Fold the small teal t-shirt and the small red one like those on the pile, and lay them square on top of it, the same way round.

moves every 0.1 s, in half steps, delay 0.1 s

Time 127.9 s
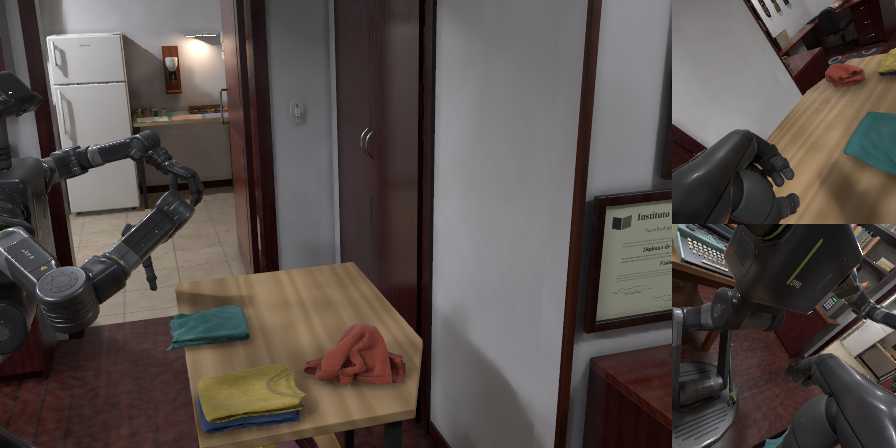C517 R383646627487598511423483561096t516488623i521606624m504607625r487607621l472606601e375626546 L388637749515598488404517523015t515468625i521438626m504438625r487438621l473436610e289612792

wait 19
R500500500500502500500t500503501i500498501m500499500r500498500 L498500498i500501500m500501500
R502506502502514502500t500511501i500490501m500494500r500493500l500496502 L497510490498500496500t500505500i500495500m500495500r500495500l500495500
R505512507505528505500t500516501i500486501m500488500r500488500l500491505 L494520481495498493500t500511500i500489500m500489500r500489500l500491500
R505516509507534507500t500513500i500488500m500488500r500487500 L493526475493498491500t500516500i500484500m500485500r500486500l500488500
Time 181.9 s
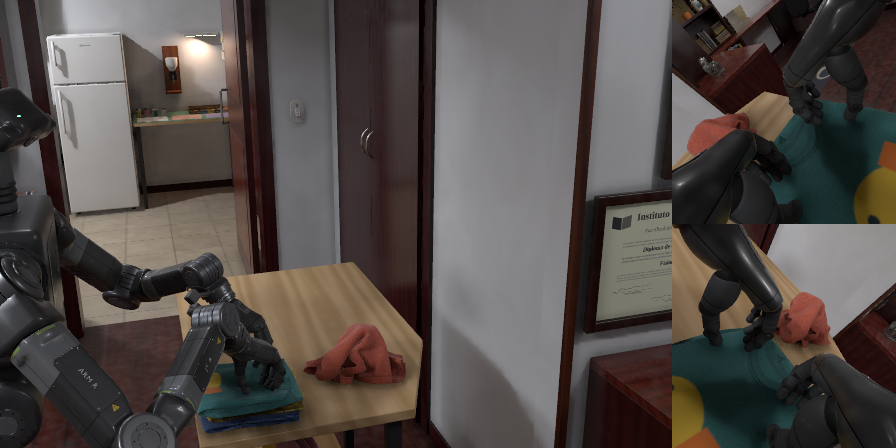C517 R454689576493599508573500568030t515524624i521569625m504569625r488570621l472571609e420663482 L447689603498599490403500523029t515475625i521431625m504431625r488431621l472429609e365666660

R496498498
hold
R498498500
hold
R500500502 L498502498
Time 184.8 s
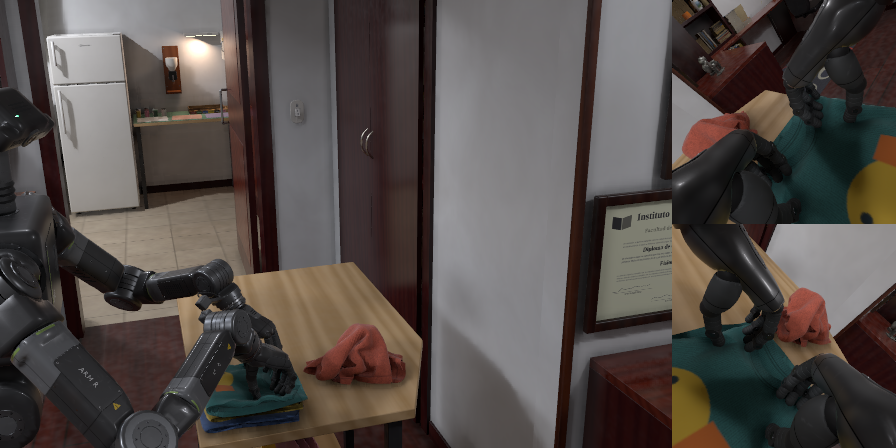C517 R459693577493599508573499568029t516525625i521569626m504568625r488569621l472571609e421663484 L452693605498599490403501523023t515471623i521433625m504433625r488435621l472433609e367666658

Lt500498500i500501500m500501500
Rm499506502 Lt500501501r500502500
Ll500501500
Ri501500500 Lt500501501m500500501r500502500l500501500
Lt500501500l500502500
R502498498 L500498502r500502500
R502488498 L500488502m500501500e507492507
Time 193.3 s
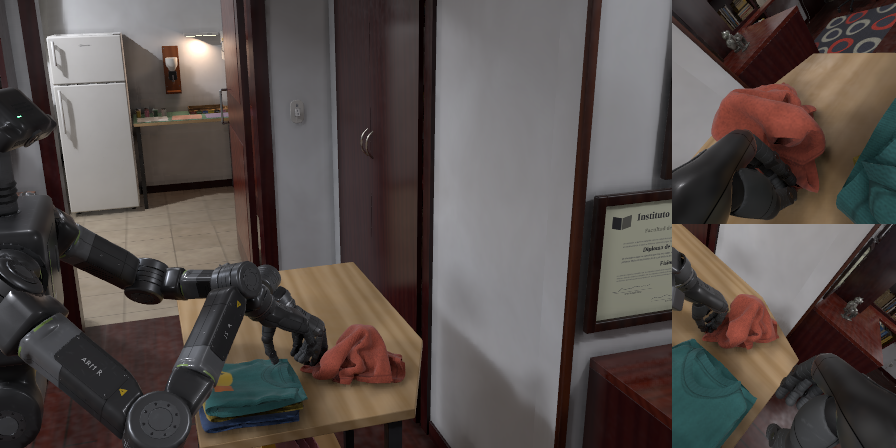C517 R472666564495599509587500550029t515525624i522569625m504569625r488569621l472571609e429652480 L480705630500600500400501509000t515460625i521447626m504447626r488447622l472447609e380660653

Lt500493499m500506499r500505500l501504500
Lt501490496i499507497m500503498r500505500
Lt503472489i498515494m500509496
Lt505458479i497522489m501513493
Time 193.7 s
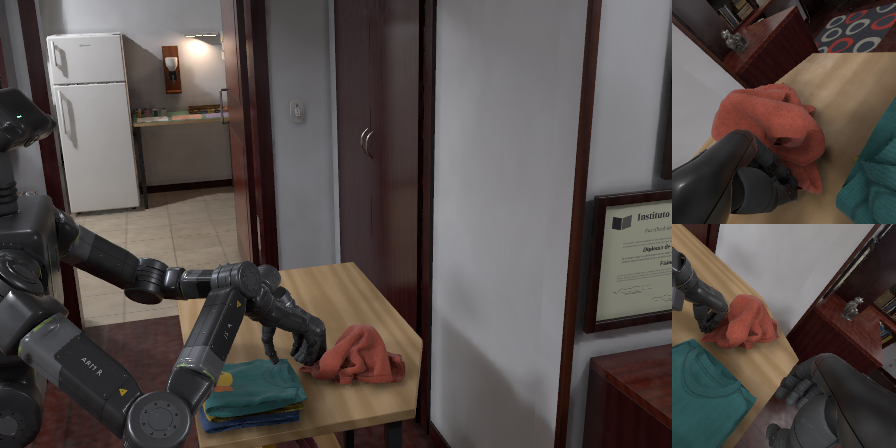C517 R472666564495599509587500550029t515525624i522569625m504569625r488569621l472571609e429652480 L480705630500600500400500509000t514459625i520450625m504449626r488453622l473451609e380660653

Lt507455475i498525487m501514493
hold
L498504502t507459476
hold
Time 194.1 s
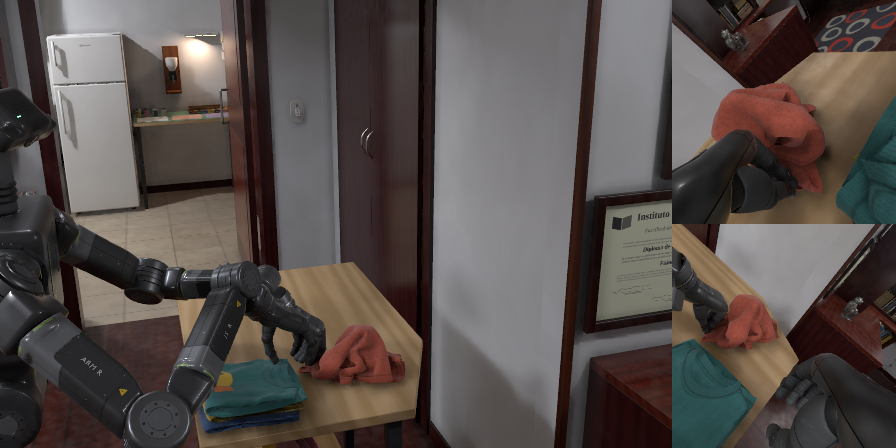C517 R472666564495599509587500550029t515525624i522569625m504569625r488569621l472571609e429652480 L480705631500600500400500509000t515455625i522451625m507450626r488453622l473451609e380660653

L498504500
Li496524487
L500504500
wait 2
L498506500
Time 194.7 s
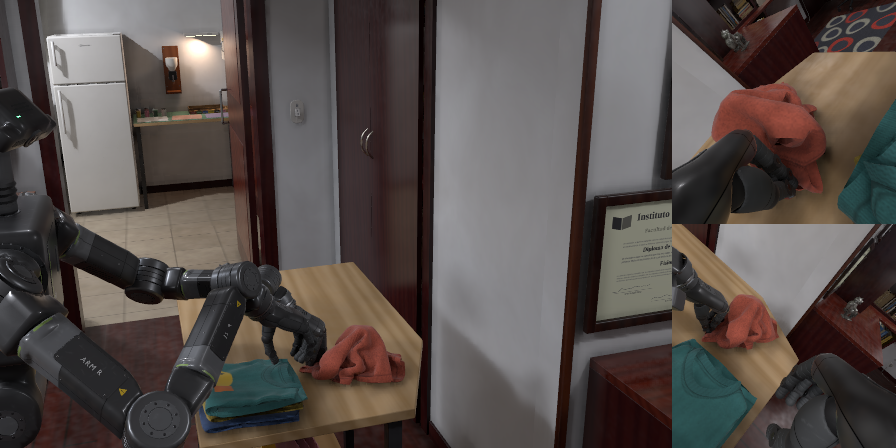C517 R472666564495599509587500550029t515525624i522569625m504569625r488569621l472571609e429652480 L481705631500600500400500509000t515455625i522450625m508450626r488453622l473451609e381659653

hold
L500506500
hold
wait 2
L499480506
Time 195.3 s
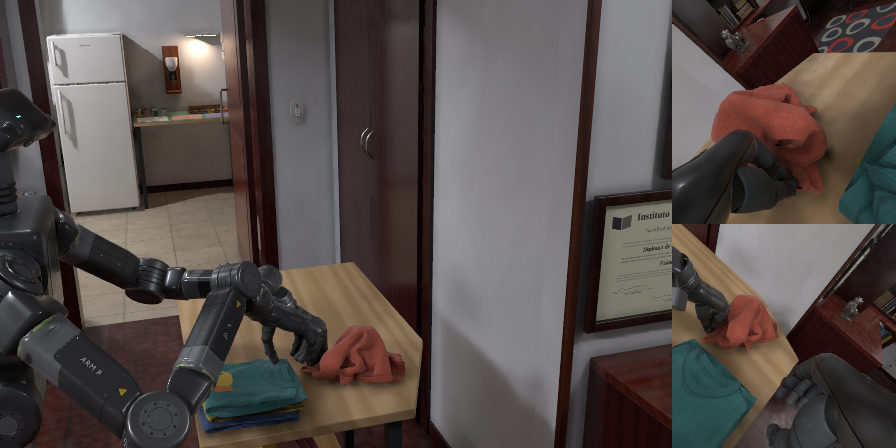C517 R472666564495599509587500550029t515525624i522569625m504569625r488569621l472571609e429652480 L481705630500600500400500509000t515455625i522450625m508450626r488453622l473451609e381659653

L501456512500500500500e504482519
L502438518500500498500e503476525
L500436520498500496500
L499436524497500494500
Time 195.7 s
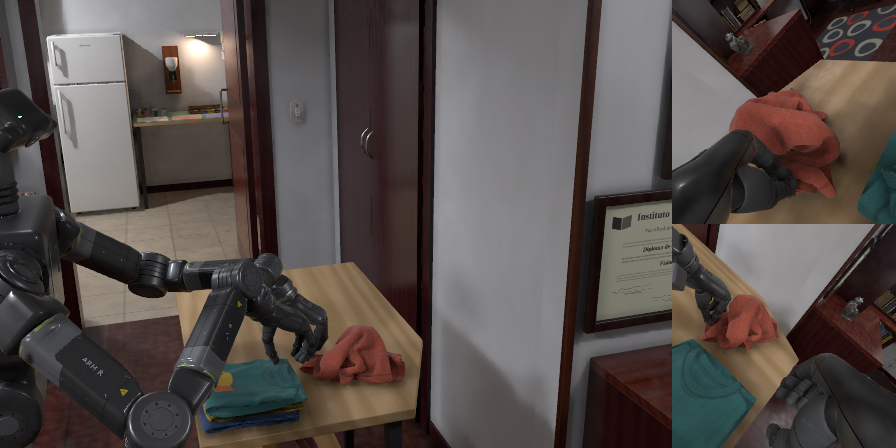C517 R472666564495599509587500550029t515525624i522569625m504569625r488569621l472571609e429652480 L482694634501600499400501509000t515455625i522450625m508450626r488453622l473451609e382656657

L499440526497500492500
L498440530497500492500
L498440530497500492500
L500442530497500492500
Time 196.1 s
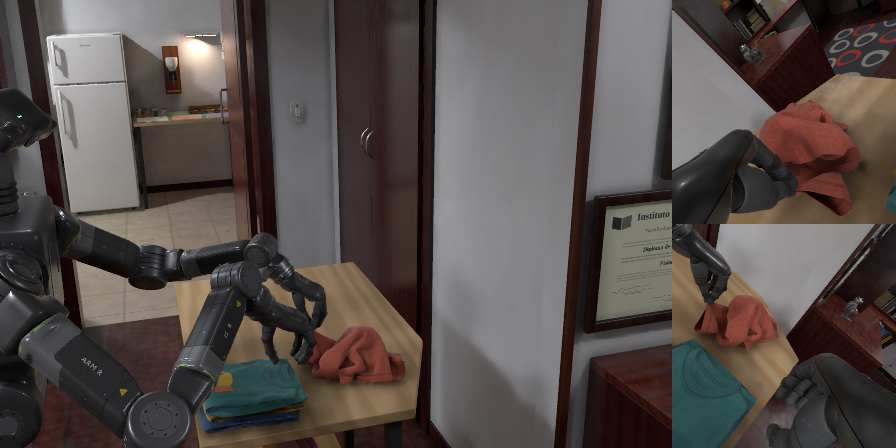C517 R472666564495599509587500550029t515525624i522569625m504569625r488569621l472571609e429652480 L482682640507600497401508509000t515455625i522450625m508450626r488453622l473451609e380652662

L500442530497500492500
L500440530497500492500
L498440530497500492500
L498442530495500491500
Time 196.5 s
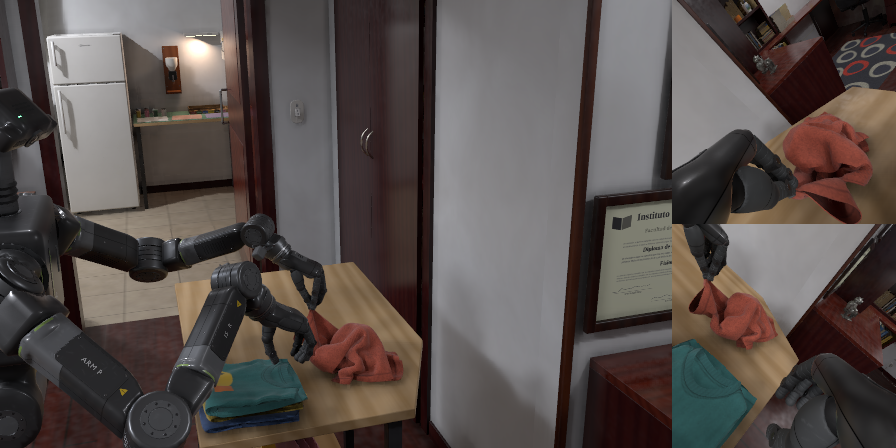C517 R472666564495599509587500550029t515525624i522569625m504569625r488569621l472571609e429652480 L482671646513599495401514509000t515455625i522450625m508450626r488453622l473451609e379649666

L499444528495500491500
L498464518
L499486506
R498498500
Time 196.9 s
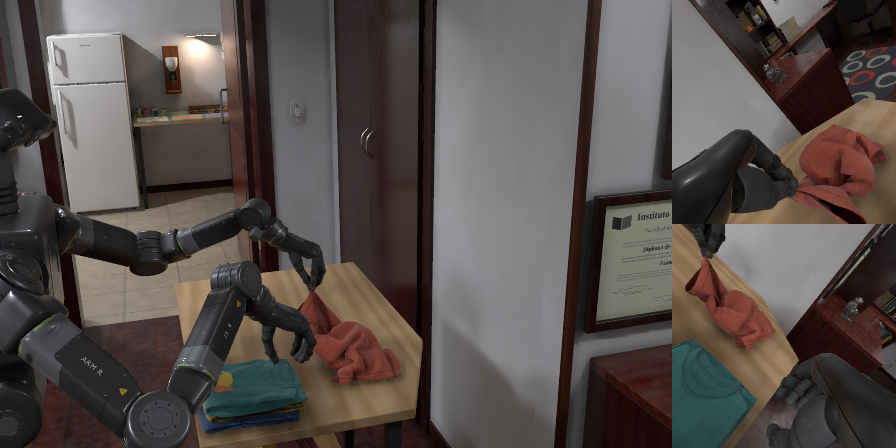C517 R472666564495599509587500550029t515525624i522569625m504569625r488569621l472571609e429652480 L482663650517598493402518508000t515455625i522450625m508449626r488453622l473451609e378647668

L498498498
hold
hold
hold
hold
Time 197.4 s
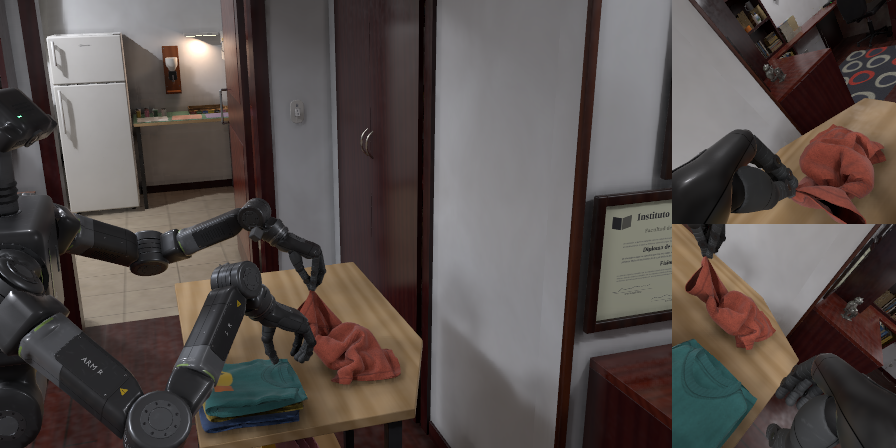C517 R472666564495599509587500550029t515525624i522569625m504569625r488569621l472571609e429652480 L482663650517598493402518508000t515455625i522450625m508449626r488453622l473451609e378647668

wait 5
L498468504499502494500
L495440509498502486500
L494422513496500481500
L495426511496500483500
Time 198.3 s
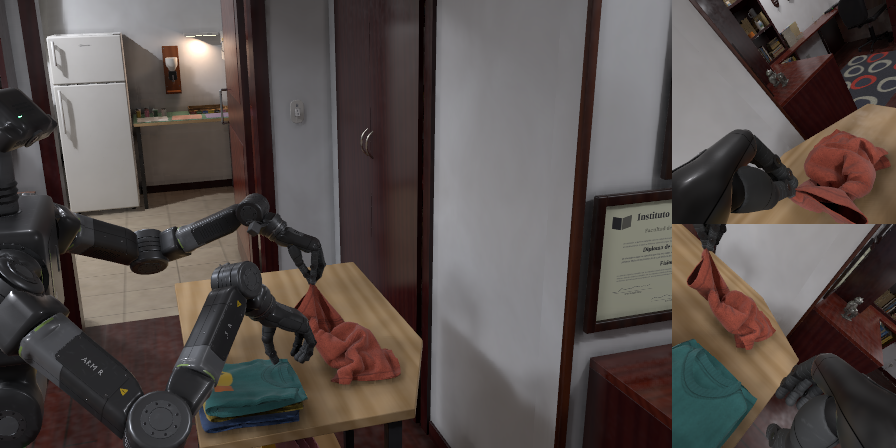C517 R472666564495599509587500550029t515525624i522569625m504569625r488569621l472571609e429652480 L482656651523597492403524509000t515455625i522450625m508449626r488453622l473451609e377645670

L495426511496502483500
L495426511496502483500
L495426511496500483500
L495426511496500483500
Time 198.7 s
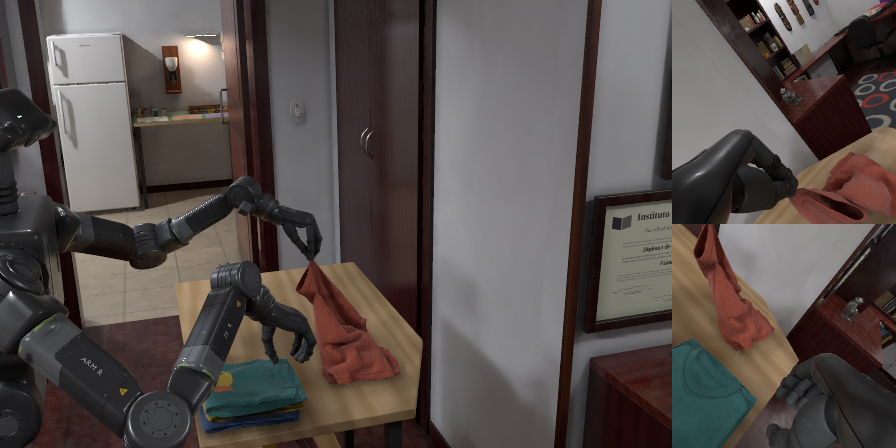C517 R472666564495599509587500550029t515525624i522569625m504569625r488569621l472571609e429652480 L482640653534593489407535508000t515455625i522450625m508449626r488453622l473451609e376642673

L495426511496502483500
L495428511496502483500
L495428511496500483500e499478512
L493426509496500483500
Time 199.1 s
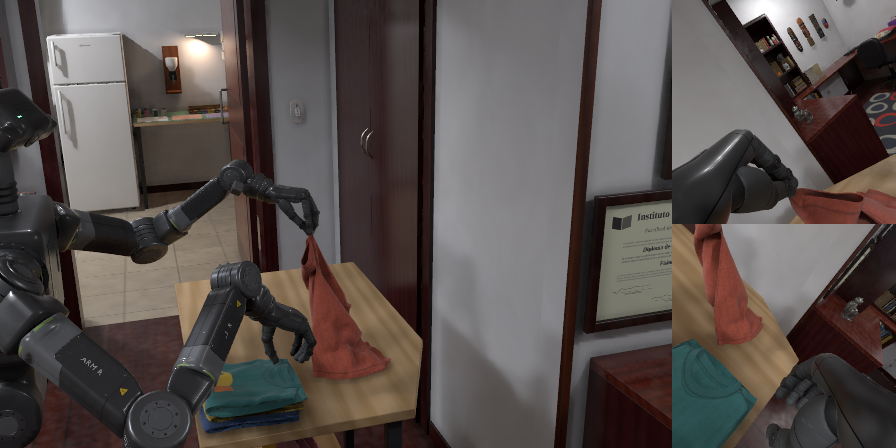C517 R472666564495599509587500550029t515525624i522569625m504569625r488569621l472571609e429652480 L482626656545588486412546508000t515455625i522450625m508449626r488453622l473451609e375638675

L491426509498500484500
L489428509498502484500
L487428508496502483500
L485428508496502485500
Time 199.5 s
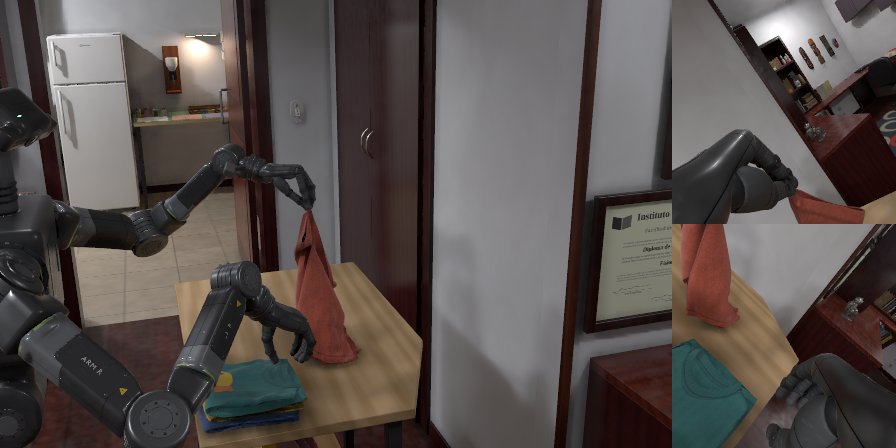C517 R472666564495599509587500550029t515525624i522569625m504569625r488569621l472571609e429652480 L480610658555582484418557508000t515455625i522450625m508449626r488453622l473451609e375635677

L485426508498502486500
L485428508498502484500
L485430506496502483500
L483430506496500485500
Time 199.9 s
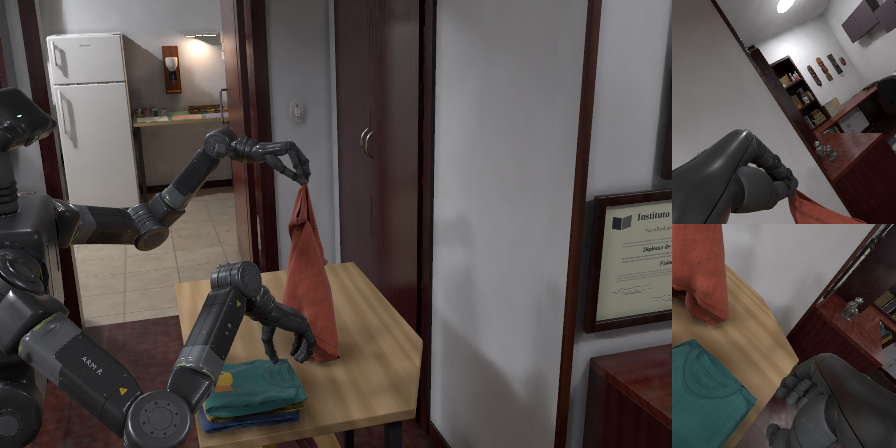C517 R472666564495599509587500550029t515525624i522569625m504569625r488569621l472571609e429652480 L478596660564575482425566507000t515455625i522451625m508449626r488453622l473451609e376631678

L483428506496500485500
L485426506498502484500
L485428508498502484500
L485428506498502484500
